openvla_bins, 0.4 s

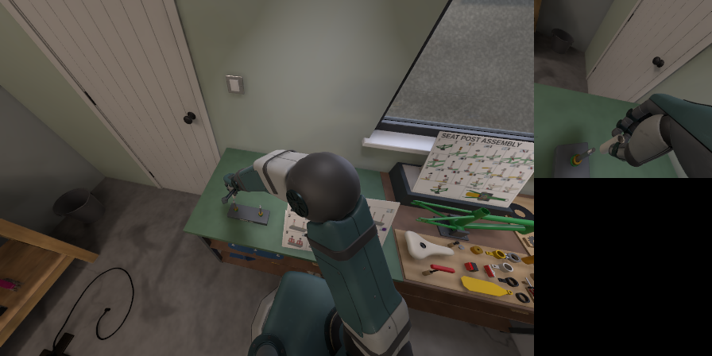R -150 61 792, -2 60 80, -58 -66 48, 7, tips 15 36 124, 24 58 126, 6 57 125. Base. Head 25 52. Camera 858, 0 -62 -79

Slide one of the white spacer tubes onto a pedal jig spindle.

123 140 138 128 127 129 0 128 128 128 128 128 128 128 128 128 128 128 128 128 128
